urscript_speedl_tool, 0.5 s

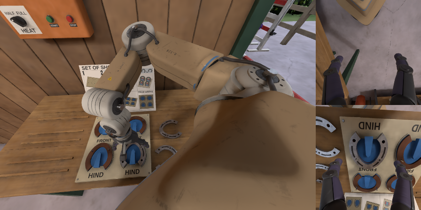R -120 512 188, 0 100 3, -100 0 -8, 126, tips 0 -74 146, 0 73 147. L -419 506 -149, 0 100 0, 3 0 -100, 126, tips 0 74 147, 0 -73 147. Base. Head -52 49. Camera 603, 0 76 65, 100 0 0

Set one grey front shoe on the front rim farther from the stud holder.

speedl(in_tool([-0.003, -0.004, 0.000, 0.00, 0.00, 0.00]), a=5) # right
rq_move(0) # right
set_thumb([0.000, 0.000, 0.000]) # right
set_index([0.000, 0.000, 0.000]) # right
speedl(in_tool([0.003, -0.004, -0.002, 0.00, 0.00, 0.00]), a=5) # left
rq_move(0) # left
set_thumb([0.000, 0.000, 0.000]) # left
set_index([0.000, 0.000, 0.000]) # left
set_base([0.008, 0.072, -0.001])
set_head([0.00, 0.00])
